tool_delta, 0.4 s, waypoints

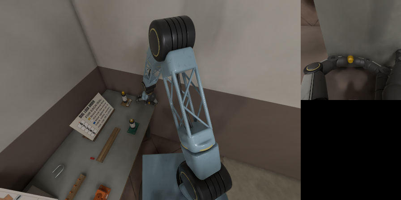R -11 814 653, 1 98 18, -94 -5 32, 14, tips 0 -21 158, 30 122 159, 0 16 159, -30 117 164. Base. Camera 819, 0 76 65, 100 0 0

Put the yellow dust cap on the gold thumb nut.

R496504454500501500486t500505498i500487509m500494498r500493505 B500500500
